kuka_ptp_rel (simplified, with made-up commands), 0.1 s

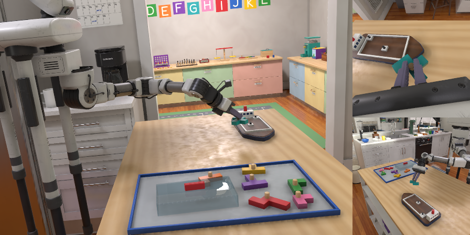R joints -56 84 88 110 143 82 -79, 866 70 124, 71 29 -65, 38 -92 1, 13. Torso joints 624. Base. Camera 639 -1359 525, -2 97 -26, 100 0 -9

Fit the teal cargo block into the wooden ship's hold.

PTP_REL {A1 2.09, A2 0.11, A3 -0.38, A4 -5.55, A5 0.42, A6 1.78, A7 -1.65}
GRIP(0.0)
